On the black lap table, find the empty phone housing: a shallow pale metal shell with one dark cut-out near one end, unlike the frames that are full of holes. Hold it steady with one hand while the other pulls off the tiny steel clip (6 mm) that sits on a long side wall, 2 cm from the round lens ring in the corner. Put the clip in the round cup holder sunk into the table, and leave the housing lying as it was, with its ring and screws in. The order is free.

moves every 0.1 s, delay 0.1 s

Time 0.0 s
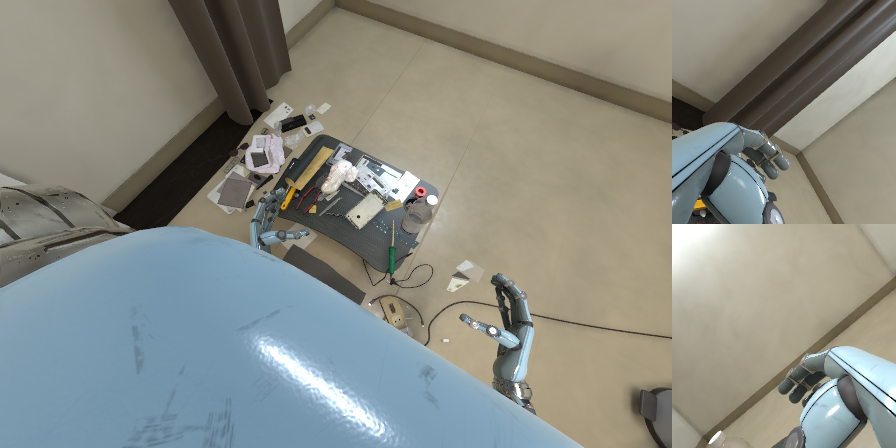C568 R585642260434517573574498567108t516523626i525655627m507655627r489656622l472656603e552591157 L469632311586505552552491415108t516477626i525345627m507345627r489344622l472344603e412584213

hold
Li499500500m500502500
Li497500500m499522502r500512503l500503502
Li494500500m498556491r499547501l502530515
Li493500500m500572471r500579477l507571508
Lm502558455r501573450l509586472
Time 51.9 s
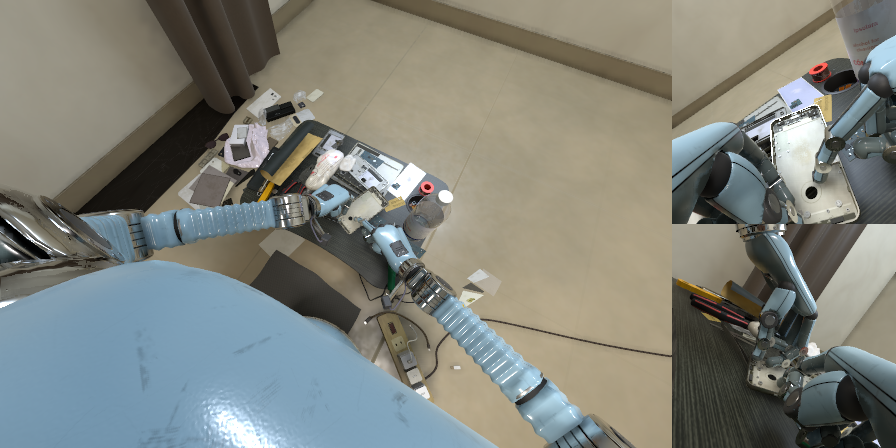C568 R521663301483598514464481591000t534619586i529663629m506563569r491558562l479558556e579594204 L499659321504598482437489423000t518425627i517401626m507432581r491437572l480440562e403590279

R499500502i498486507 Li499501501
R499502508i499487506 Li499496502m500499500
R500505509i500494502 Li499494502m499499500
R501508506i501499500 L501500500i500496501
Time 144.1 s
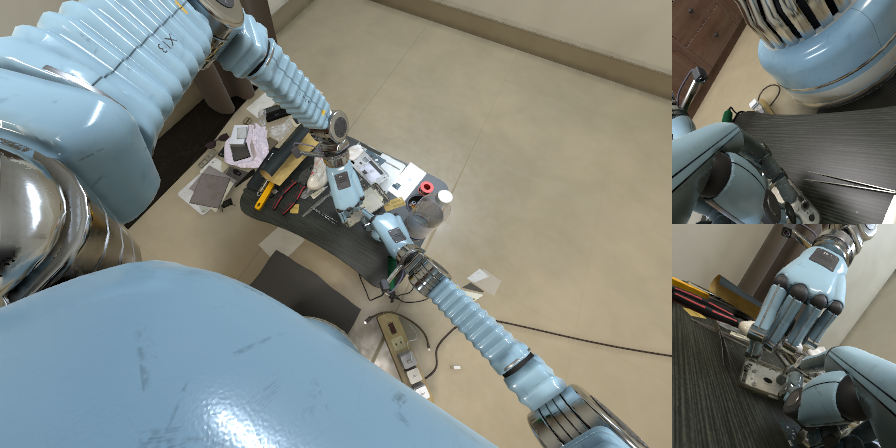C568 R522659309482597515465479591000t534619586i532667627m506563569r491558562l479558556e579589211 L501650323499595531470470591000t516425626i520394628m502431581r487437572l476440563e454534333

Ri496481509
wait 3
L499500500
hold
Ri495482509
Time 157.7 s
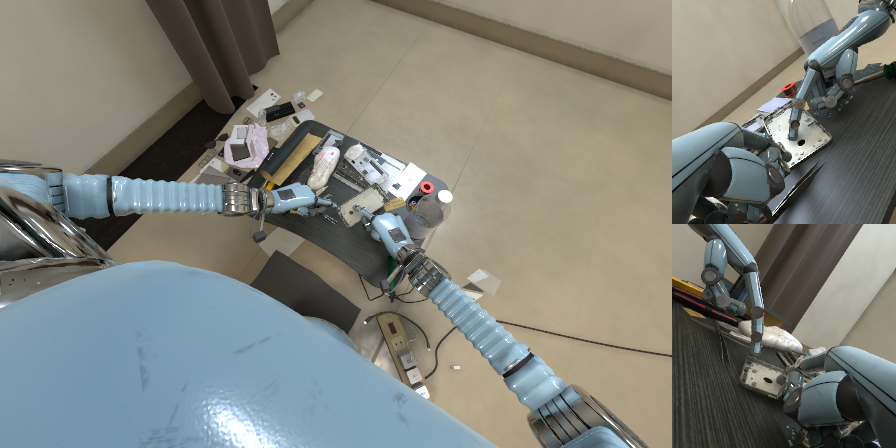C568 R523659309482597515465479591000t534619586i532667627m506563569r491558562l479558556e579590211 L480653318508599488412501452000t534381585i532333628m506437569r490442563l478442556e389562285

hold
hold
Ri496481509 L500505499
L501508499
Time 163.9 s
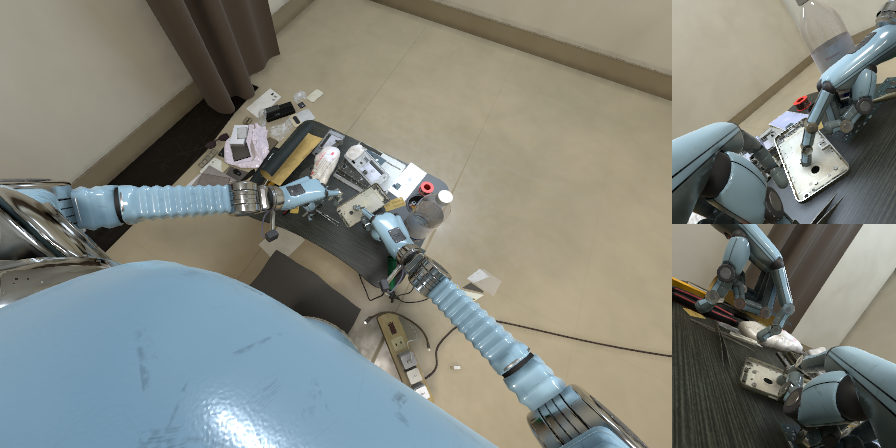C568 R523659309482597515465479591000t534619586i532666627m506563569r491558562l479558556e579590211 L489647321512599494415507449041t517457628i516370627m507431581r490437571l479440563e390566281

L515500505503498498500t499499500i500503500
L515500505503498498500t499499500i500504500m500501497r500500497l501500497
Ri497481509 L514500505503497498500t499499500i500501500m500501500r500499500l501500500
L514501505503497498500t500496500i500502500m500501498r500500499l501500499e511519488
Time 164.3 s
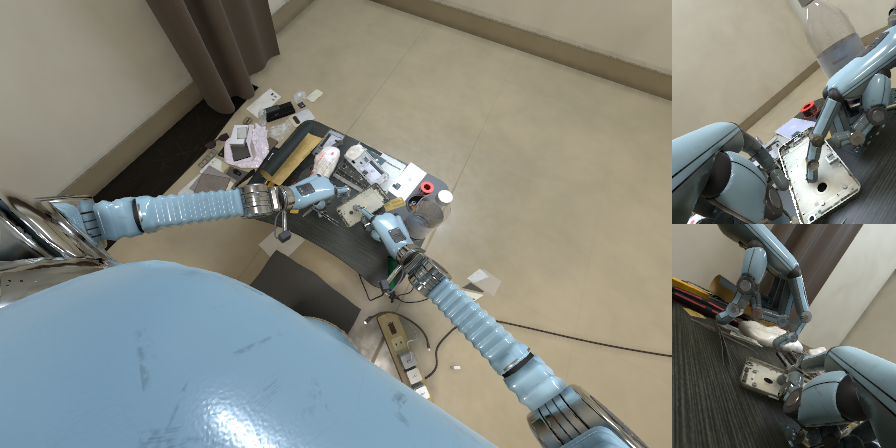C568 R522659309482597515465479591000t534619586i532667627m506563569r491558562l479558556e579590211 L495647323515599499416512446036t516455628i516374627m507431580r490437570l479439561e394573278

L515502505503498498500t500496500i500499500m500500501r500500502l501500502e512518490
L515503505503498498500t500499500r500500501l501500501e513517491
L514504505503498498500t500499500i500502500m500501499r500500499l501500499e514516491
L514505504502498498500t500497500i500499500m500501500r500499500l501500500e514515491
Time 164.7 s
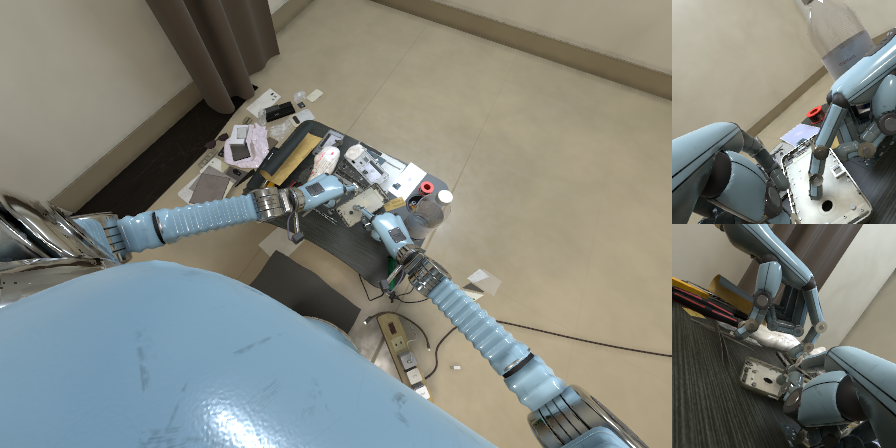C568 R521665311482597515465479591000t534619586i532667627m506563569r491558562l479558556e577595213 L500653327518598504419517444033t517452628i516374627m507431581r491437571l479440563e397586275

L512504504502499499500r500500501
Ri496482509 L509504503502499499500
L506503502
L505503502501499500500t499499500
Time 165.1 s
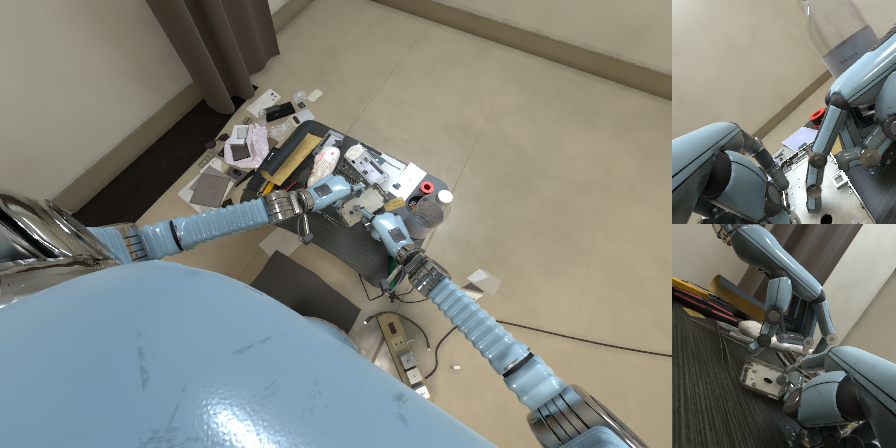C568 R523659309482597515465479591000t534619586i532667627m506563569r491558562l479558556e579590211 L507649327520598507420520443031t517450628i516373627m507431581r491437572l480440563e404586271

hold
hold
hold
L499501499501499498500t500495500i500505500
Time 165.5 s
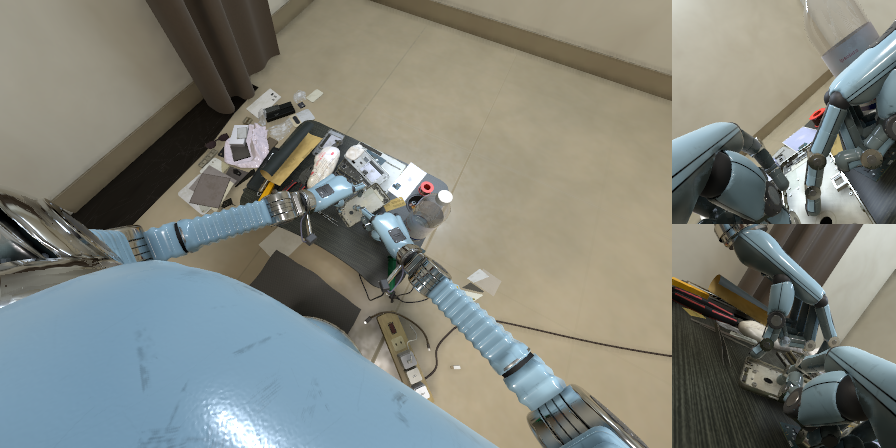C568 R523659309482597515465479591000t534619586i532667627m506563569r491558562l479558556e579590211 L507649327519598508420521443031t516449628i516373627m507431581r491437572l480440563e406587270

L498502498502498496500
L498503498502498496500i500505500
L499503498502498496500t499500500i500501500
Ri497482510 L498503498503498496500t499498500i500503500m501501498r499500498l500500498
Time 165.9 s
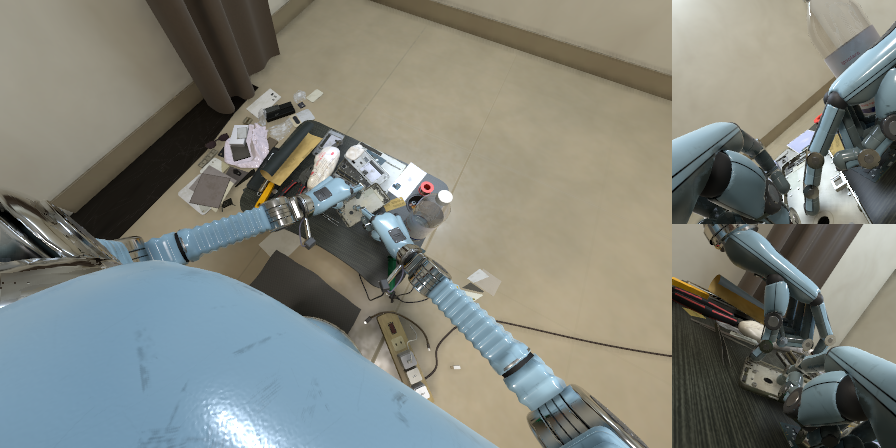C568 R523659309482597515465479591000t534619586i532667627m506563569r491558562l479558556e579590211 L507650327524596512423526442024t517445628i516378627m507431581r491437572l480440563e406589266

L498503498502499497500t499497499i500501500m501500500r499500500l500499500
L499502499501499498500t499499500i500502500m500500499r500500499l501500499
Ri496482509 Lt499498500i500499500m500500501r500499501l501500501
Ri496483509
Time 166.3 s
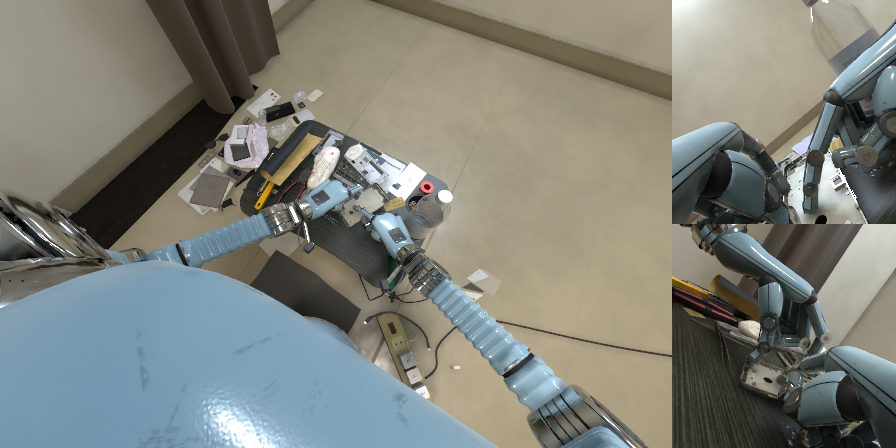C568 R523659309482597515465479591000t534619586i532667627m506563569r491558562l479558556e579589210 L507650326528595515425531441023t517444628i516380627m507430581r491437571l479439562e407591261

Li500499500
L500501500500500500500m500501500
L500501499502500497500
Ri496481509 L499501498505500494500
L499501498506500492500
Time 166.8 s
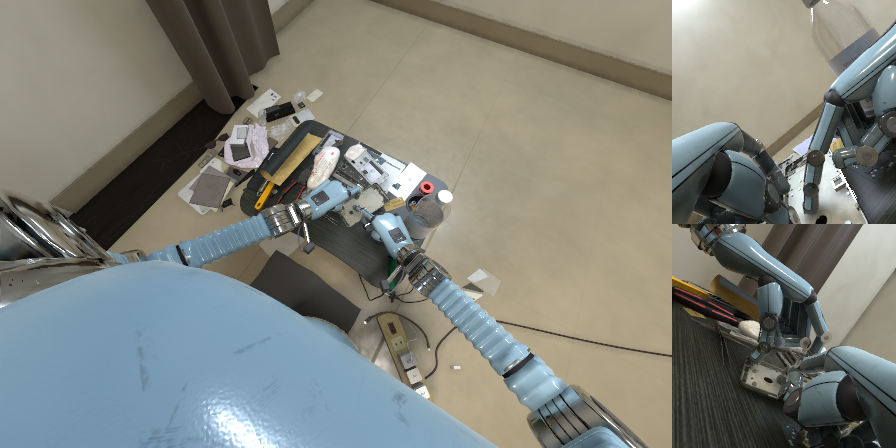C568 R523659309482597515465479591000t534619586i532668627m506563569r491558562l479558556e579590210 L507650326530594516426533442022t517444628i516379627m507430581r491437572l479439563e408591259

Ri496483508 L499502499505499493500
Ri496482508 L500503500
L500505500
L499504500
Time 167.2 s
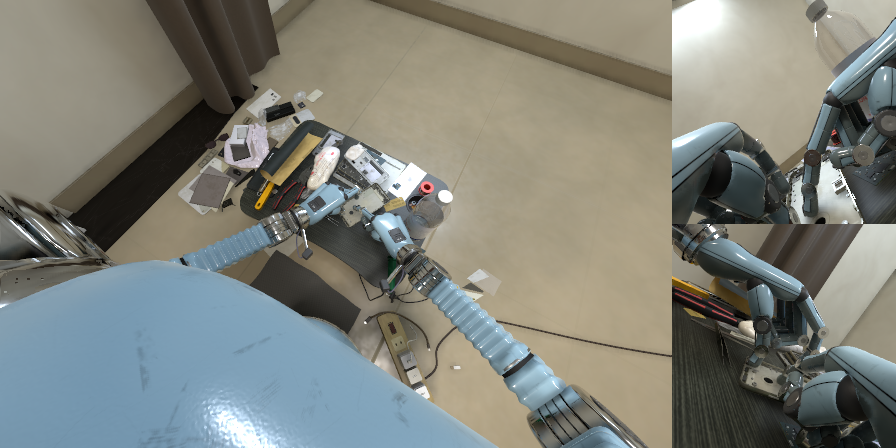C568 R523659309482597515465479591000t534619586i532667627m506563569r491558562l479558556e579590211 L507651326538590523430544444022t517444628i516379627m507430581r491437572l479439563e411593254

L498502499
L499501499500500500500
Ri497482509
L500501500
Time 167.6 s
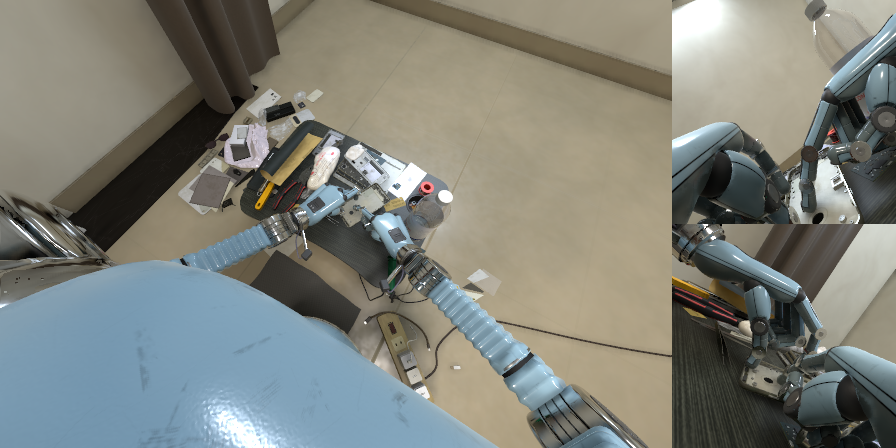C568 R523659309482597515465479591000t534619586i532667626m506563569r491558562l479558556e579590211 L506651326538590523430544444022t517443628i516379627m507430581r491437572l479439563e411593254

hold
Ri497482510
L499501500
Ri496481510 L499502499
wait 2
Lt499500499
Ri496480510
Lt499500499
L499501501
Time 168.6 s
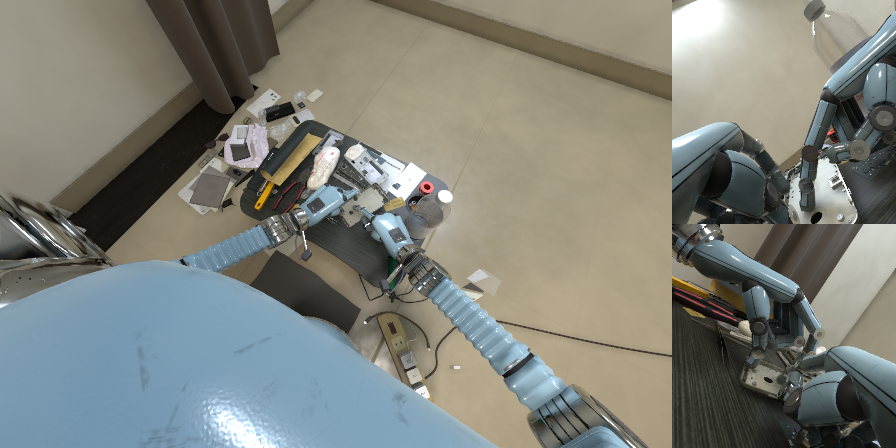C568 R523659309482597515465479591000t534619586i532667627m506563569r491558562l479558556e579590211 L506652325538590523430544444021t517442627i516379627m507430581r491437572l479439563e411594254

L499500503
L499500504
Ri496480509 L499501503t499501500
L499501503
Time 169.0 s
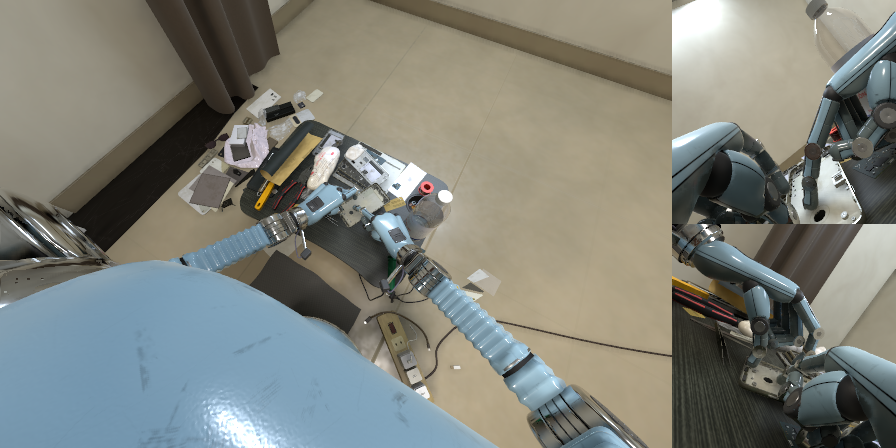C568 R523659309482597515465479591000t534619586i532667627m506563569r491558562l479558556e579590211 L505652326538590523430544444020t517441627i516379627m507430581r491437572l479439563e410593254

Ri496480509 L499500503
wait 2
L500501500
Lt499500500
Lt500494499i500506500
L500499500t500488500i500512500
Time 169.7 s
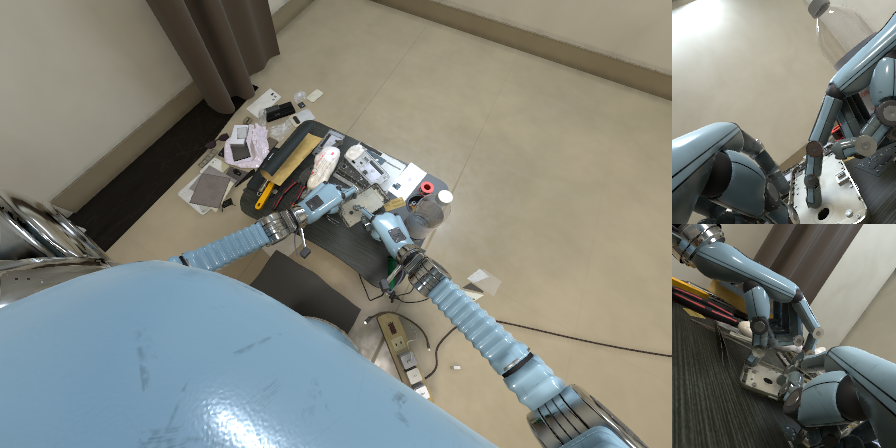C568 R523659309482597515465479591000t534619586i532666627m506563569r491558562l479558556e579590211 L505651327538590523430544444021t516443628i516379627m507430581r491437572l479439563e410593255

L500498500t499488501i500512500
L500496500t499489499i500511500
Ri496481509 L500495500500501500500t499493498i500505500
L498492499501506503500i500505500
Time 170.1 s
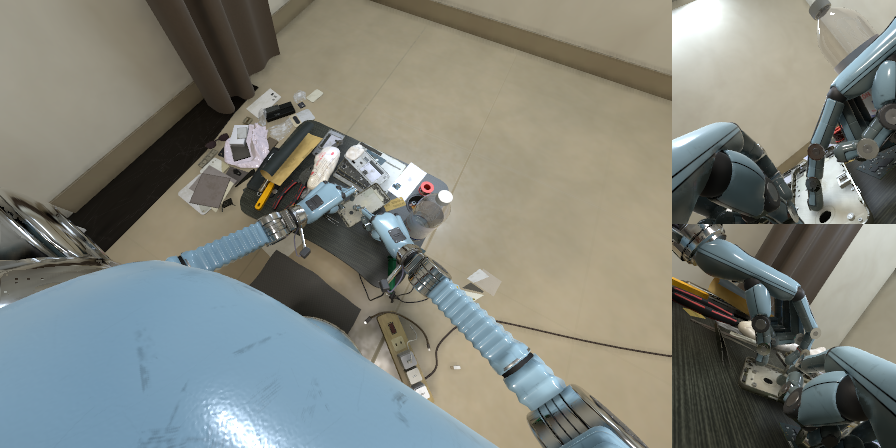C568 R523659309482597515465479591000t534619586i532666627m506563569r491558562l479558556e579590211 L505650327538590523430544444002t517430628i516392627m507431582r491437572l479439563e410593255

L497490498502511506500
L496490498502517508500
Ri496482510 L496491498503521510500
L495493498503522512500t499499501i500501500
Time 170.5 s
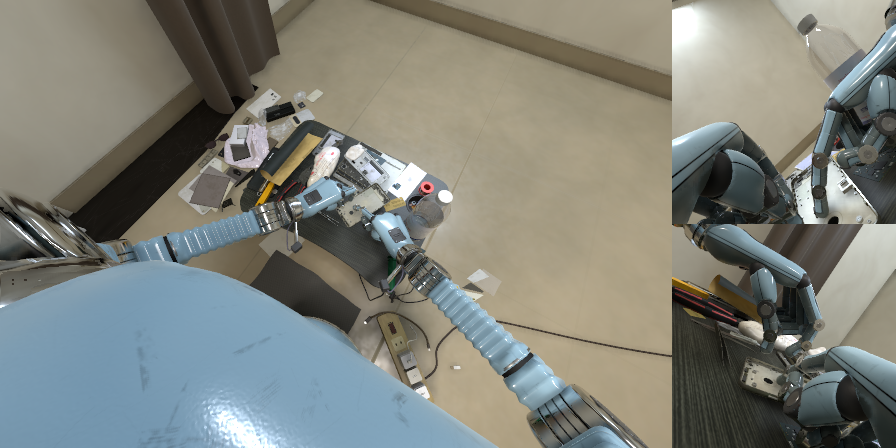C568 R523659309482597515465479591000t534619586i532666627m506563569r491558562l479558556e579590211 L504646326534592520419539457000t517428627i516395628m507431581r491437572l479439563e402585267

L495495498503522512500t499502500i500503499m500500498r500500498l501500498
L495497498503522512500t499502500i500502500m500499500r499500500l501500500
Ri496482509 L495499499502522512500t499500499i500501500r500500501
L495501500502523512500t498499499r500500501
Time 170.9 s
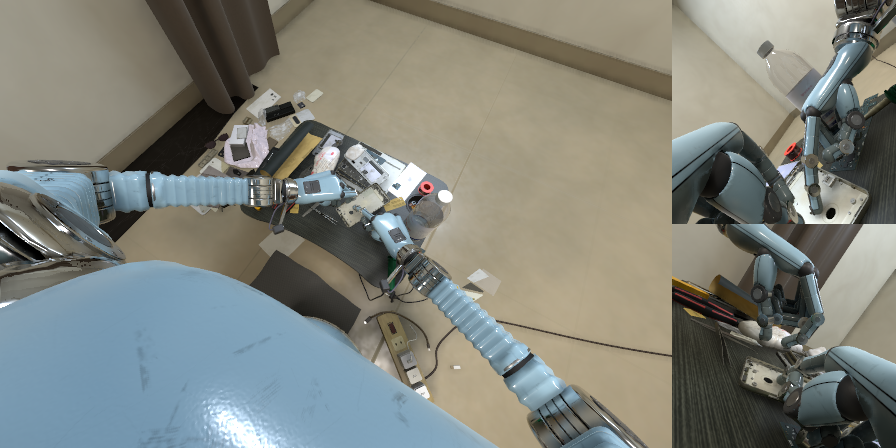C568 R523659309482597515465479591000t534619586i532667627m506563569r491558562l479558556e579590211 L501644324523596516404525488000t518426627i517396627m507432581r491437571l479439562e398567293

L495502500503523512500
L495502500503522512500
L496503500503522512500
L497504500503522512500
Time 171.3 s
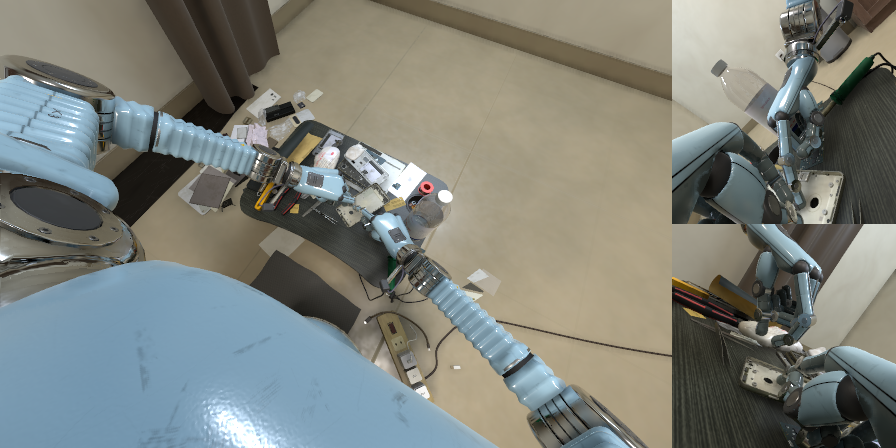C568 R522659309482597515465479591000t534619586i532667627m506563569r491558562l479558556e579590211 L499645324511598516403508521000t518425626i517396627m506432581r491437572l479439563e408550314

Ri497482508 L498505500503522512500
L499507500503523512500
L500508500503523512500
Ri497481509 L502507500503519510500
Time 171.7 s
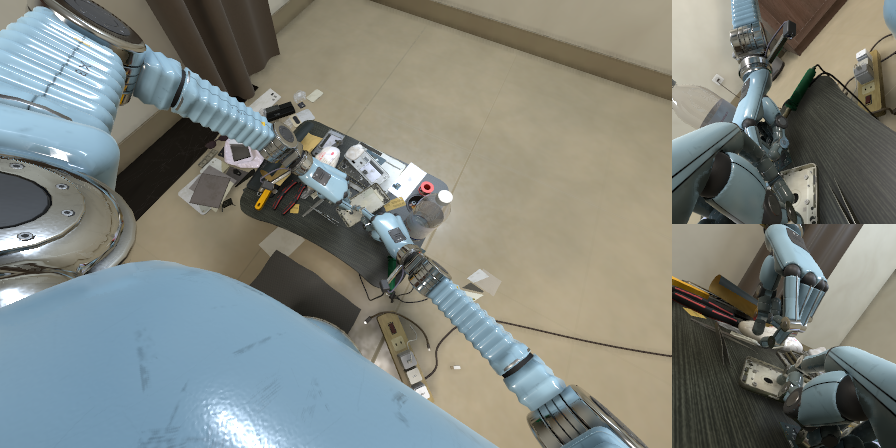C568 R523659309482597515465479591000t534619586i532667627m506563569r491558562l479558556e579590211 L497647324500598519415490552000t518425626i517396627m506432581r491437572l479439563e423540325

L503507501503515507500
Ri496481509 L503506501503512505500
L503505501502508504500
L502503500501504502500
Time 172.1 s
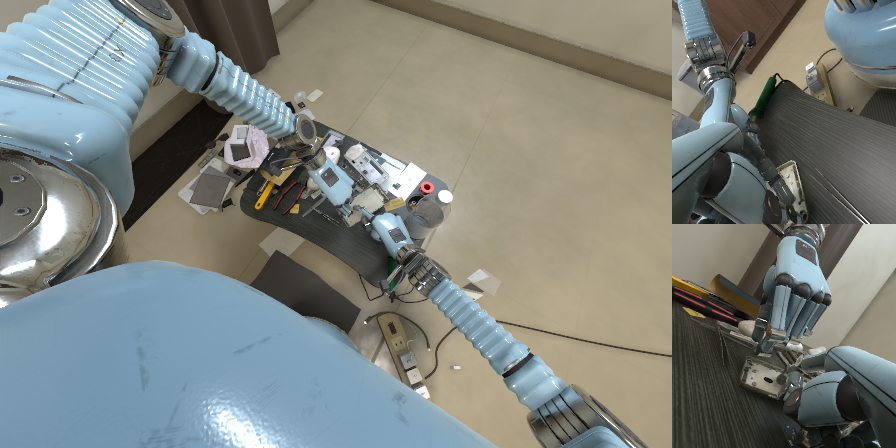C568 R523659309482597515465479591000t534619586i532667627m506563569r491558562l479558556e579590211 L498650324495597525431479570000t518425626i517396627m506432581r491437572l479439563e435538330

hold
hold
L500505501
L500508501
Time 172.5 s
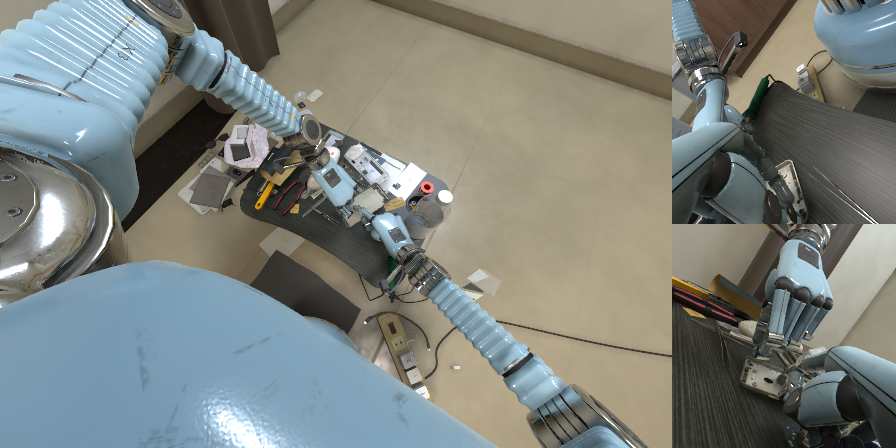C568 R523659309482597515465479591000t534619586i532667627m506563569r491558562l479558556e579590211 L498650324494596526434477572000t518425626i517395627m506432581r491437572l479439563e437538330

Ri496482510 L500508501
L500505501
L500505501
L500505501
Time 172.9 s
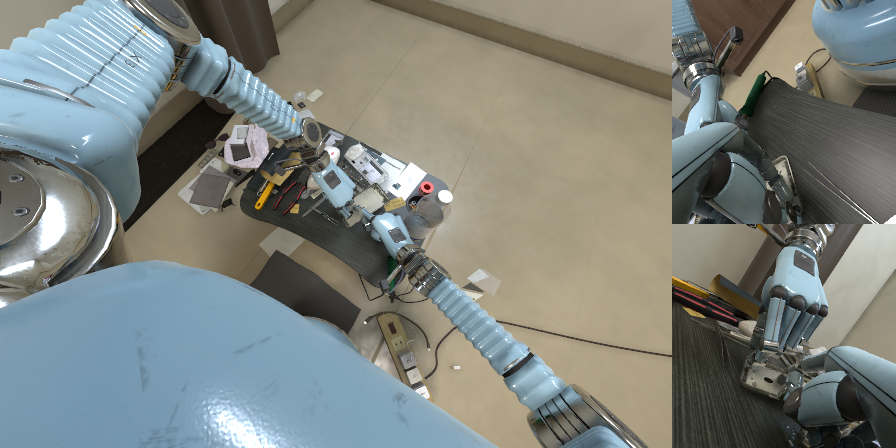C568 R523659309482597515465479591000t534619586i532667627m506563569r491558562l479558556e579590211 L498653325494596526434477572000t518425626i517395627m506432581r491437572l479439563e438540330

hold
hold
Ri496481509 L500501500
hold
Ri496480509
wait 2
L499501501
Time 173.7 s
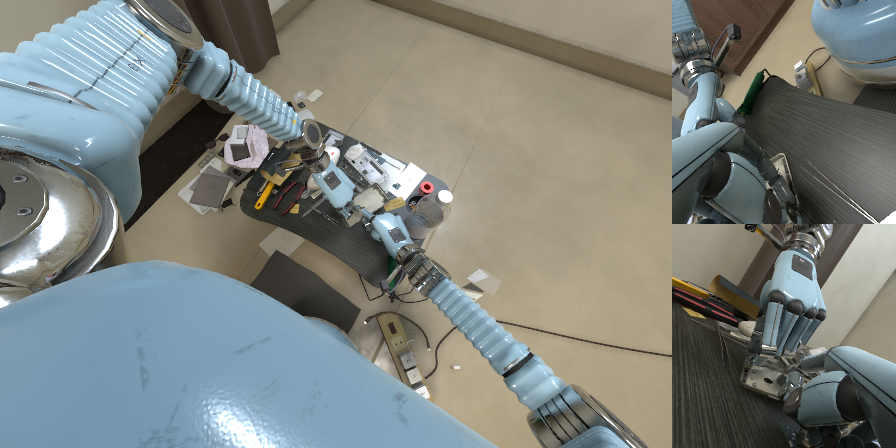C568 R522659309482597515465479591000t534619586i532666627m506563569r491558562l479558556e579590211 L498654325494596526434477572000t518425626i517395627m506432581r491437572l479439563e438541330

hold
L498501502
Li500501500
Li500502500
